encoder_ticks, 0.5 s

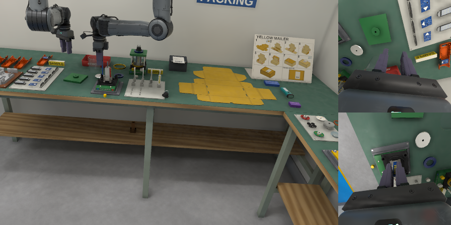R joints -5 10 -71 100 32 -88 129, 171 48 946, 0 2 -100, 100 0 0, 13. L joints -22 -2 8 109 -15 -87 -23, 300 268 950, 0 0 -100, 50 87 0, 34. Torso joints 690. Base. Camera -1240 -282 1501, 86 -5 -51, 0 -100 9
1991,2156,1241,3180,2413,1051,3514,13,1802,2023,2135,3290,1879,1055,1787,34,690,0,0,2048

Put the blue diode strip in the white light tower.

1955,2169,1281,3186,2402,1088,3488,0,1802,2023,2135,3290,1879,1055,1787,34,690,0,0,2048
